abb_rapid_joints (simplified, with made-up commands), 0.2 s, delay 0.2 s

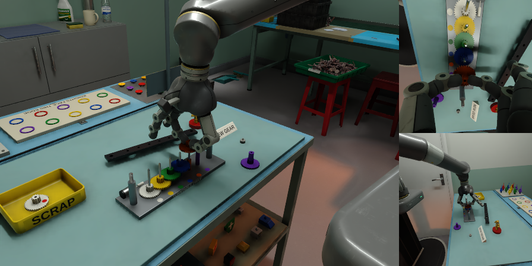R joints 47 58 76 115 -89 74 29, 560 78 97, 8 2 -100, 98 17 9, 8, tips 0 -18 157, 30 95 176, 0 14 160, -30 108 170. Torso joints 734. Base. Camera 34 471 493, 68 -55 -49, -62 -79 3
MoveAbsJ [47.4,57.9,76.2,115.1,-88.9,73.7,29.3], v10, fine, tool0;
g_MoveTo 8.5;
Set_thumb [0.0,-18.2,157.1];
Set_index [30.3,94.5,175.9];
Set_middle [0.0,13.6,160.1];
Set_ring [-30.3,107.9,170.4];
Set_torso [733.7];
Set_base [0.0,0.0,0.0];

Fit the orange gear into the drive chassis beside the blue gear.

MoveAbsJ [46.3,59.3,73.6,115.6,-90.7,71.4,31.5], v80, fine, tool0;
g_MoveTo 0.0;
Set_thumb [0.0,-14.4,155.2];
Set_index [30.3,94.6,175.8];
Set_middle [0.0,7.7,157.2];
Set_ring [-30.3,108.1,169.8];
